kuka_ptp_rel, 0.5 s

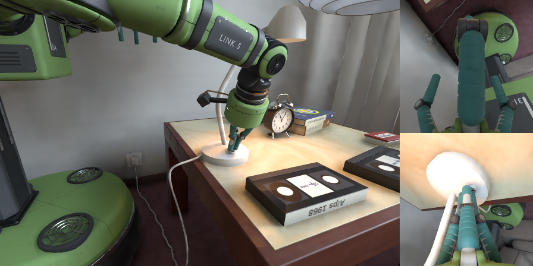R joints 81 56 -96 71 114 -69 12, 534 -307 498, 3 42 -91, -6 -91 -42, 2. L joints 116 20 -83 108 118 -97 92, 350 12 759, 0 0 -100, 0 -100 0, 102. Torso joints 353. Camera 293 -716 690, 33 89 -32, 94 -35 0

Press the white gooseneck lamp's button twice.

R: PTP_REL {A1 -1.69, A2 -1.16, A3 -0.87, A4 -2.07, A5 0.74, A6 1.73, A7 -1.84}
R: GRIP(0.0)
L: PTP_REL {A1 -0.17, A2 -0.16, A3 -0.16, A4 -0.36, A5 -0.13, A6 -0.02, A7 -0.25}
